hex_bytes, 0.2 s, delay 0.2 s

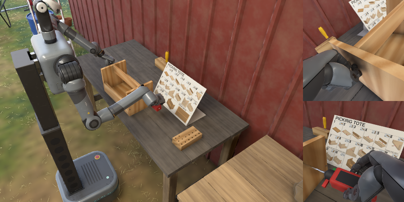R 3 1083 1228, -25 89 38, 78 -4 62, 35, tips 17 18 124, 26 69 124, 6 71 124, -15 71 120. L -349 1113 1680, 4 97 -25, -98 -1 -20, 0, tips 37 -65 101, 25 -45 63, 6 -41 65, -13 -38 59. Base. Camera 2048, -1 66 76, 100 1 0

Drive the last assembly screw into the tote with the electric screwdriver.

8047F17ED78F7F07EBCAA800800800800800800800800800800800800800800800800800800FE6800800800800800800800800800800800800800800800
